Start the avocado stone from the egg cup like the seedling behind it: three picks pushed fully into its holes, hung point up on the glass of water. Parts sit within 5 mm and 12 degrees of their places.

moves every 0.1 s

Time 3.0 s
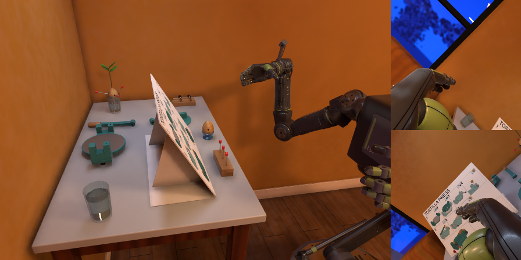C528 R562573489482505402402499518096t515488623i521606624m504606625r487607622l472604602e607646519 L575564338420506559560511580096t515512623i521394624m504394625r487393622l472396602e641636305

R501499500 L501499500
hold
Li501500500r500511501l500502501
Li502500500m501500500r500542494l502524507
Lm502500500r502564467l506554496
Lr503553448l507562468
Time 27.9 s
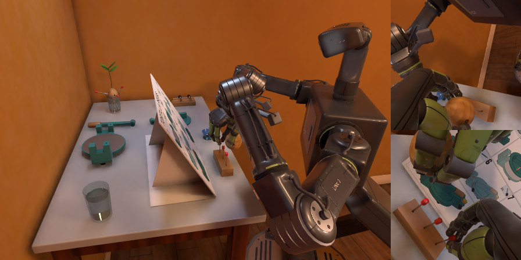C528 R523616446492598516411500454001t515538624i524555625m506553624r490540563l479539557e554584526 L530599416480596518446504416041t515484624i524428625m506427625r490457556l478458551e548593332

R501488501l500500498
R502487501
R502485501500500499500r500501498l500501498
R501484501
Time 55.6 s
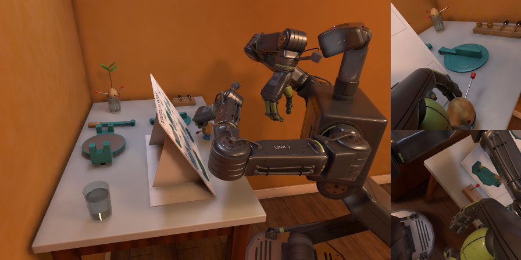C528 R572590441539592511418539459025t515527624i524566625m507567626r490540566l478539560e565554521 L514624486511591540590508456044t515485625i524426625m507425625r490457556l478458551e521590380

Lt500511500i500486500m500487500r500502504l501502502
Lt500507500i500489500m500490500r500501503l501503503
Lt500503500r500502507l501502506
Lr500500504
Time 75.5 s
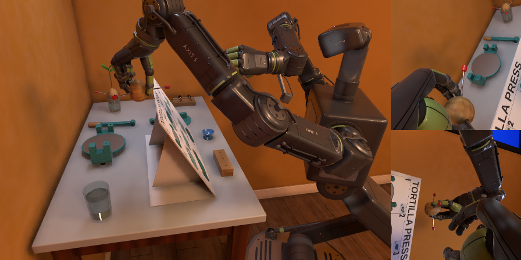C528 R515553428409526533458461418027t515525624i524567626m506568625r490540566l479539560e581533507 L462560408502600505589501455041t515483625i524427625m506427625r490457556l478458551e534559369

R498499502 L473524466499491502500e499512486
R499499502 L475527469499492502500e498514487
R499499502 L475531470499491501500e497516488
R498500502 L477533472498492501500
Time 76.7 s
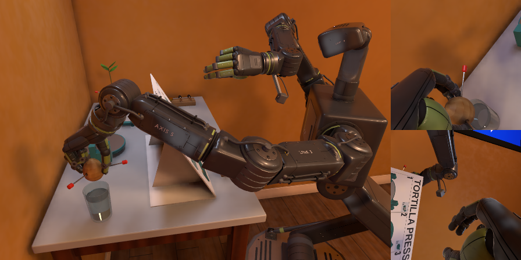C528 R512553429410527533458462418027t515525624i524567626m506568625r490540566l479539560e580534507 L438598379499600500598501480041t515484625i524428625m506427626r490457556l478458551e530578358

hold
hold
hold
L500503502499501500500
L499509503499501499500
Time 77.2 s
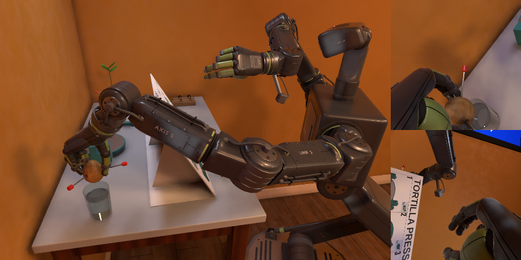C528 R512553429410527533458461418027t515525624i524567626m506568625r490540566l479539560e580534507 L438599379499600499598501480041t515484625i524428625m506427626r490457556l478458551e530579358

L498516503499501499500
L498520503499501500500
L499519502
L501515501e502505494
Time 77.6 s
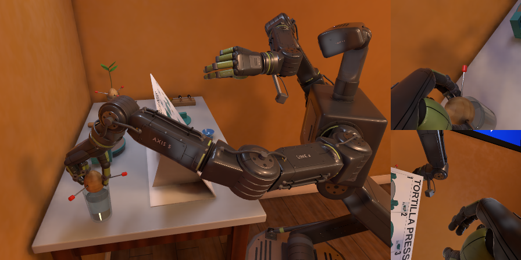C528 R512553429410527533458462418027t515525624i524567626m506568625r490540566l479539560e580534507 L437608380500600498598500479041t515484625i524428625m506427626r490457556l478458551e530583357

L502510501
L502506500
hold
hold
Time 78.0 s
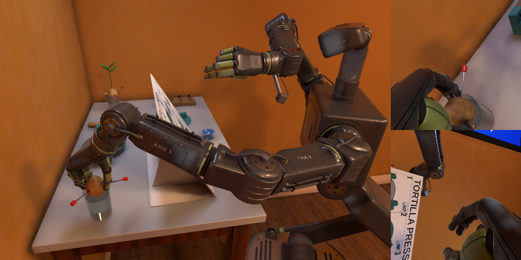C528 R512553429410527533458461418027t515525624i524567626m506568625r490540566l479539560e580534507 L437611380499600498598500479041t515484625i524428625m506427626r490457556l478458551e531584355

hold
L501499501t500493499i499503499m500503499
Lt500499500i500500501m500501500
Lt500502500i500498500m500498500
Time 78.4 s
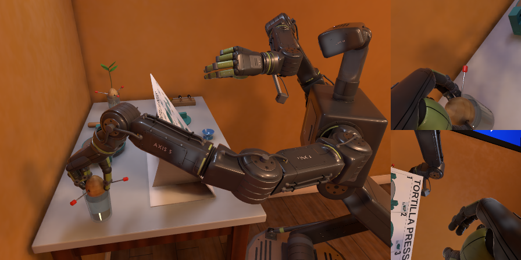C528 R512553429410527533458461418027t515525624i524567626m506568625r490540566l479539560e580534507 L437611380499600498598500479043t515485625i524427626m506427626r490457556l478458551e531584355

Lt500504500i500496500m500495500
Lt500509499i500488499m500487499r500501502l500501501
Lt500507499m500486499r500502506l501502505
Lt500503500m500488499r500501504l500501504
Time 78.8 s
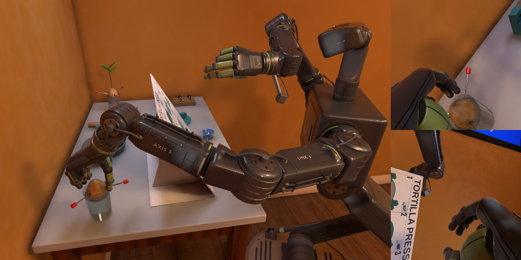C528 R512553429410527533458461418027t515525624i524567626m506568625r490540566l479539560e580534507 L437611380499600498598500479062t515493624i524416625m506414625r490459559l478460553e531584355

Lt500499500i500498500m500498500r500503504l501502504
L502495501m500502500r500501505l500501504
L502491501m500504501l501501504
L501485501m500502500l500499503
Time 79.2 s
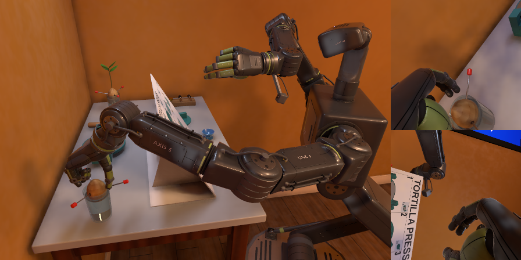C528 R512553429410527533458462418027t515525624i524567626m506568625r490540566l479539560e580534507 L437609380500600498598500479061t515491624i524416625m506415625r490460564l479461558e531583356

L501480501r500500502l500500502
L502472501l500500501
L504462501r500500501
L509455502500500501500
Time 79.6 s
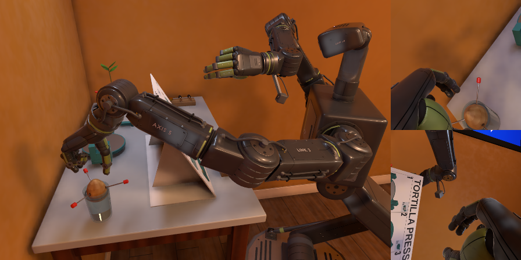C528 R512553429410527533458462418027t515525624i524567626m506568625r490540566l479539560e580534507 L438596380499600498598500479060t515491624i524416625m506415625r490460566l478461559e530578360

L517451503499500503500
L522453503499500504500
L523459503500500503500
L519470503500500502500e509487493
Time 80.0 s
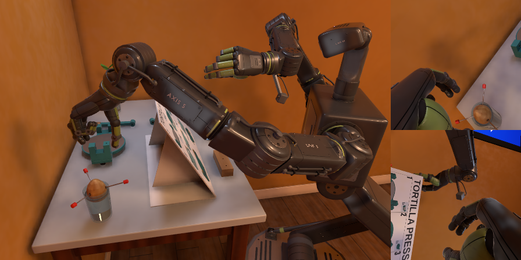C528 R513553429410527533458461418027t515525624i524567626m506568625r490540566l479539560e580534507 L446578381494600498598505479060t515491624i524416625m506415625r490460566l478461559e533570358

L513480503500501502500
L508489502
L504495501500500500500
hold
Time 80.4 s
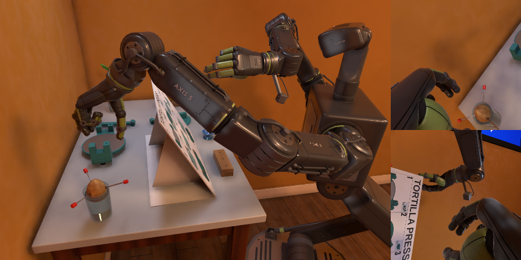C528 R512553429410527533458462418027t515525624i524567626m506568625r490540566l479539560e580534507 L448574382493600498597506478060t515491624i524416625m506415625r490460566l478461559e535568356

hold
hold
hold
hold
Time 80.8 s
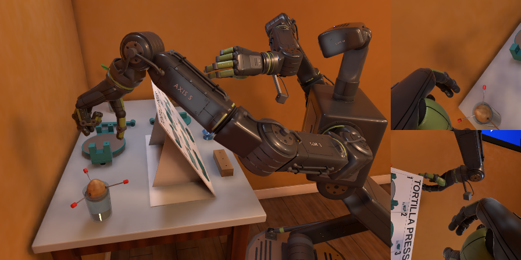C528 R512553429410527533458461418027t515525624i524567626m506568625r490540566l479539560e580534507 L448574382493600498597506478060t515491624i524416625m506415625r490460566l478461559e535568357

hold
hold
hold
hold
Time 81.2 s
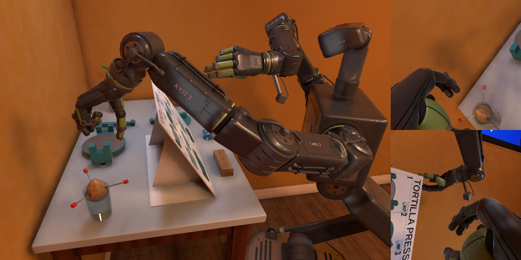C528 R512553429410527533458461418027t515525624i524567626m506568625r490540566l479539560e580534507 L448574382493600498597506478060t515491624i524416625m506415625r490460566l478461559e535568357

hold
hold
hold
hold
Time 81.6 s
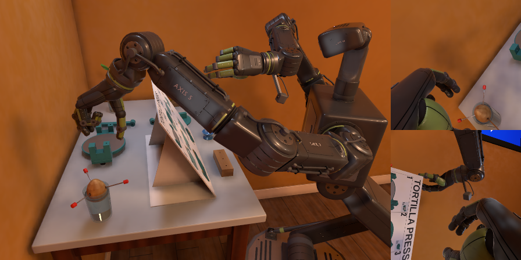C528 R512553429410527533458461418027t515525624i524567626m506568625r490540566l479539560e580534507 L448574382493600498597506478060t515491624i524416625m506415625r490460566l478461559e535568357

done
